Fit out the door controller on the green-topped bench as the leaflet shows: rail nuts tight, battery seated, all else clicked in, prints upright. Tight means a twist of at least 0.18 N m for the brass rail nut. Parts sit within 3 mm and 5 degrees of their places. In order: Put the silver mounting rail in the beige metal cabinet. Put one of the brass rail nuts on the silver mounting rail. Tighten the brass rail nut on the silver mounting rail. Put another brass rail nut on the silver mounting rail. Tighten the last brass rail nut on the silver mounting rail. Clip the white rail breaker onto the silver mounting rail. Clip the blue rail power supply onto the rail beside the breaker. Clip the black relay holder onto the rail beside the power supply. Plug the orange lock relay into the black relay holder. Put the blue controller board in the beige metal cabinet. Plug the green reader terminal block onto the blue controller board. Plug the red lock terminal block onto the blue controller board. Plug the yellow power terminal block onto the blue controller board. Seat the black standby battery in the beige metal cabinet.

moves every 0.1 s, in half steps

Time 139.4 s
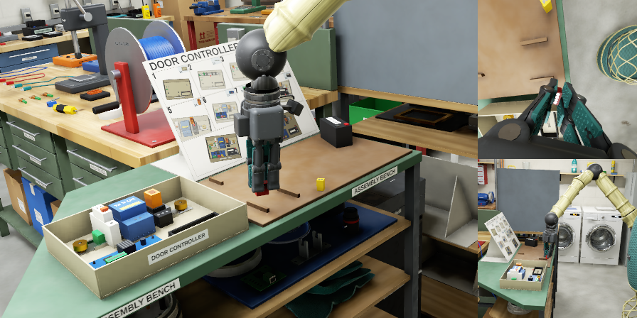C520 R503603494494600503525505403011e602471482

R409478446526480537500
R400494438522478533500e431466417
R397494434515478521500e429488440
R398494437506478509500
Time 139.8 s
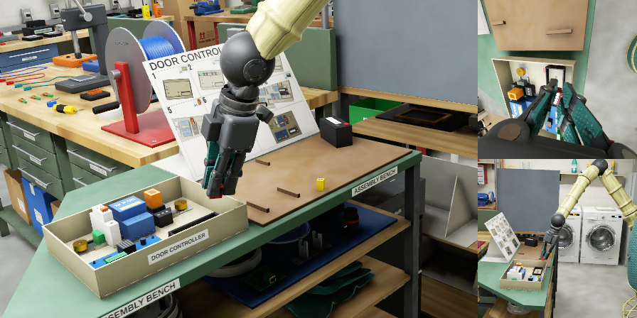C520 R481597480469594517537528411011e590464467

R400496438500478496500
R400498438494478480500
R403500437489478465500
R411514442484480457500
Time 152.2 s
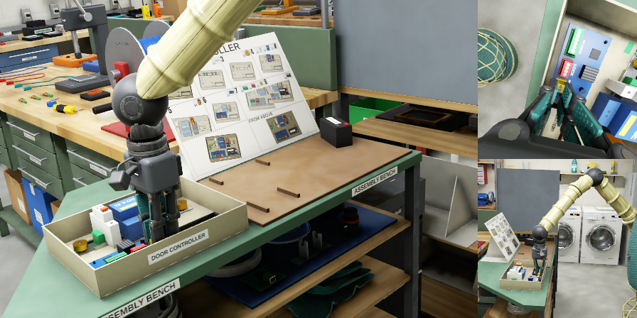C520 R458611466500600500437500578011e551479449

hold
R501506498
R501514498
R501520498
R501526498e492514509
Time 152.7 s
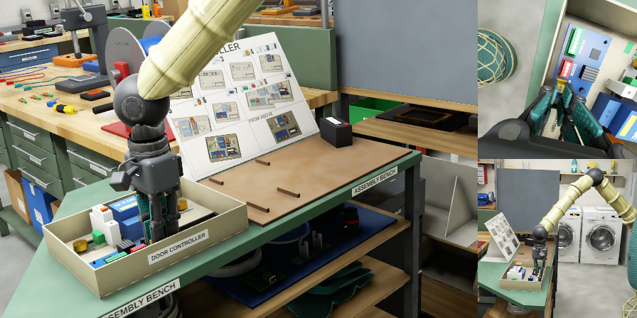C520 R458612466499600500437500578011e551479449

R501526498
R501524498
R501516498
R501508498
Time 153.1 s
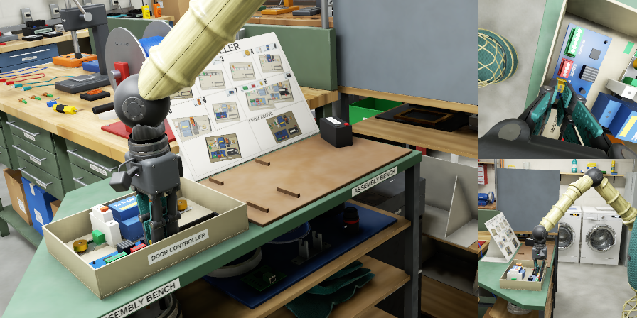C520 R458612466499600500437500578011e551480450

R501500498
R501494498
hold
hold
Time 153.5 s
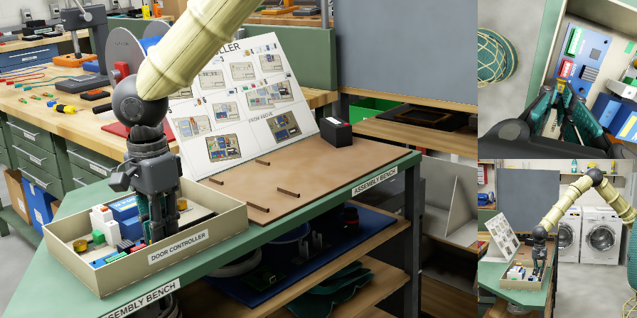C520 R458612466500600500437500578011e551479449

R501494498500500500510
R501494498500500500507
hold
R500498500
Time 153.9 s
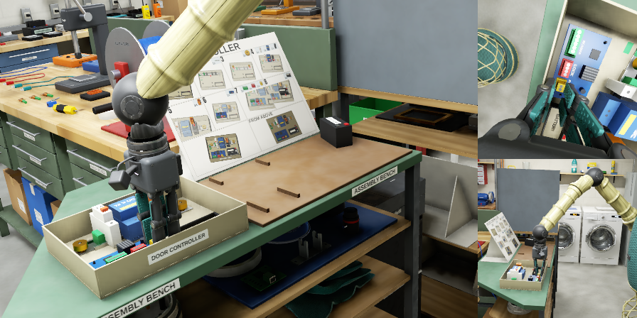C520 R458611466500600500437500578018e551479449

hold
hold
hold
R502470501
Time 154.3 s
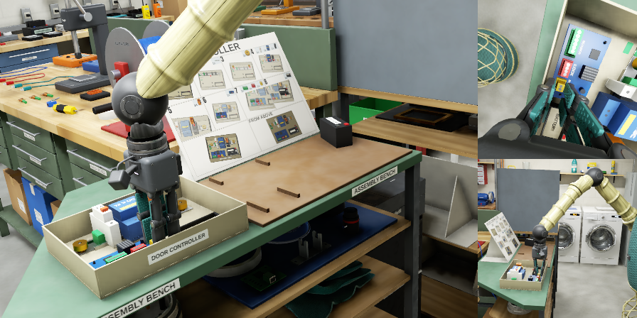C520 R458610466500600500437500578018e551479449

R506442509501498503503
R528436539508490510500e557456510
R552452572514480518506e578450522
R566472598520476524500e588450529
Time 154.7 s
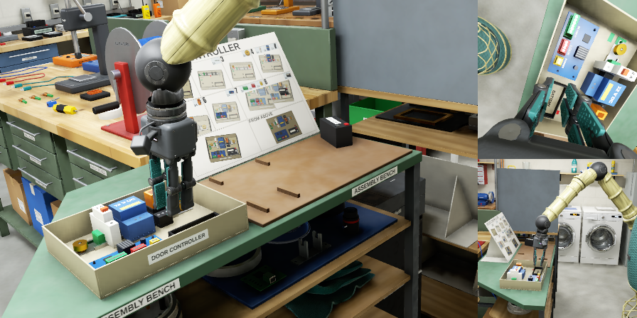C520 R464599474493600505432491573025e563470451

R574486605523474524504e586456528
R576492606525474520500e577466527
R575492607524474518504
R576494606523474512500
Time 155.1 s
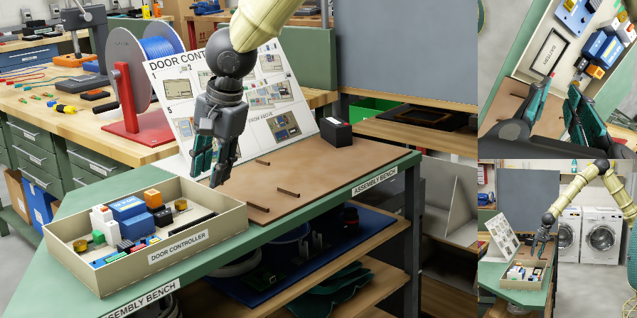C520 R482597500473594520422466552033e580463457

R577496607523474505503
R576494606522476499500e558496536
R576494606519478496504e560502544
R579498608520478491500e562508548
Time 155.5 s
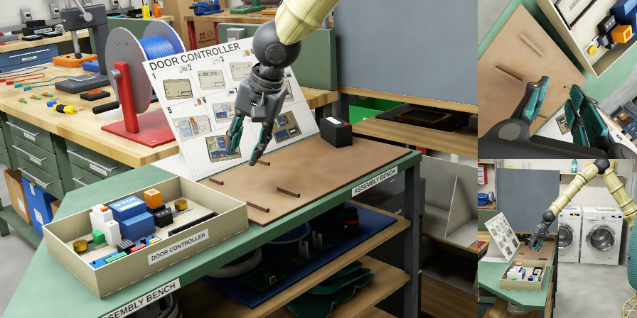C520 R496596520468591528415460534040e594462466

R577498607517478487504e562514552
R577498604514478485500e568520561
R576498606511476483503e575528568
R576498606504476482500e583542575
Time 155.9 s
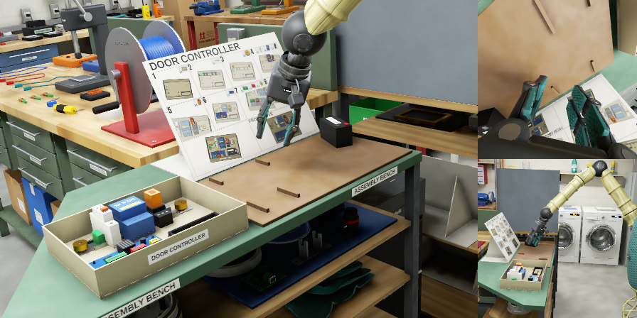C520 R515595546473591531406468511047e610466480

R578498605501478479504e588554578
R578500605497476479500
R577500604491476476504
R578502602485474474500e559578572
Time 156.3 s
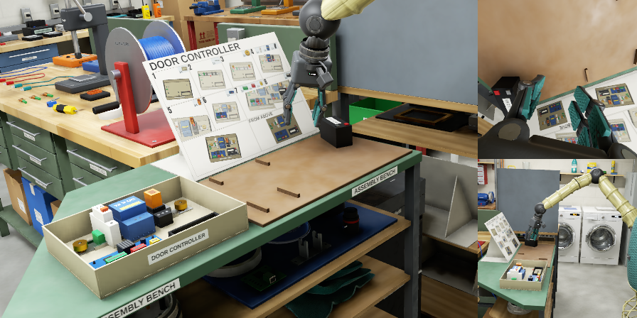C520 R532595569483596522401484494056e629480497

R576502601480474476503e542582569
R578504602477474476500e520580559
R570506595478476479500e497574550
R551512569482482484500e486560538
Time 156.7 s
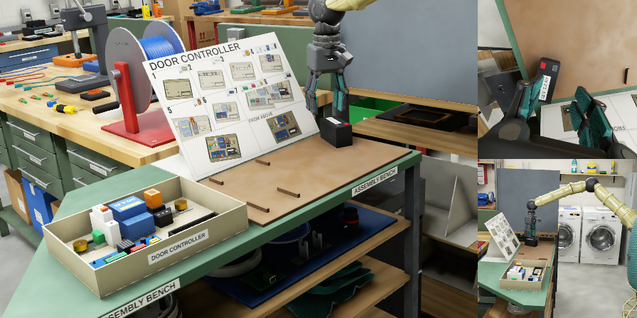C520 R548597590496600503403497477059e635497510

R532516543489488488500e482542524
R514510518
R502504504
hold
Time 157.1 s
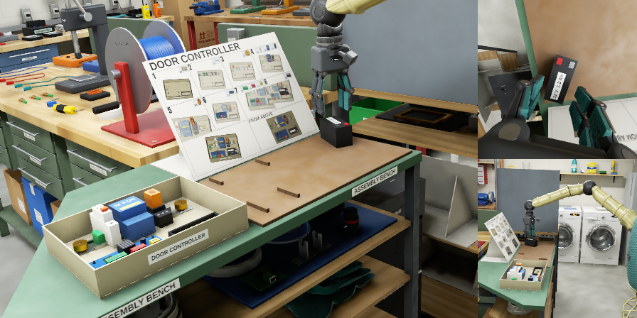C520 R552599594500600500404500473059e633503514

hold
R498498499
hold
R498496499
hold
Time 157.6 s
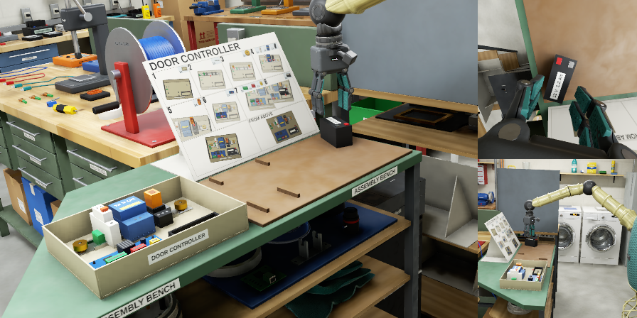C520 R551598594500600500404500474059e632503513

R497498498
hold
hold
hold
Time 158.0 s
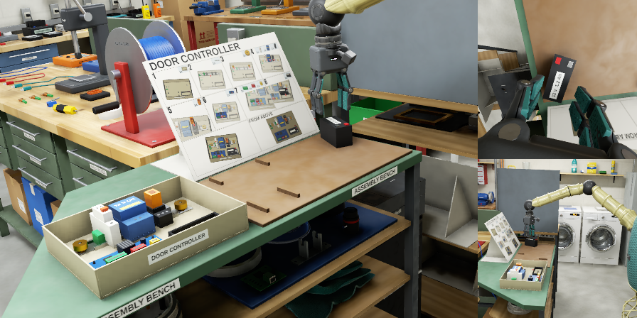C520 R551598594500600500404500474059e632503513

R506514487
R509530478
R507538481
R502540489
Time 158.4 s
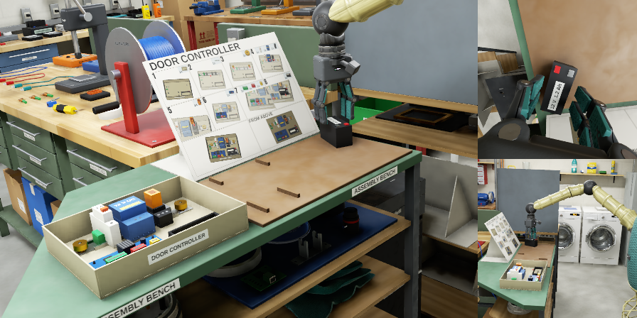C520 R552605591500600500404500474059e634503513

R499540494
R499532497
R501516498
hold
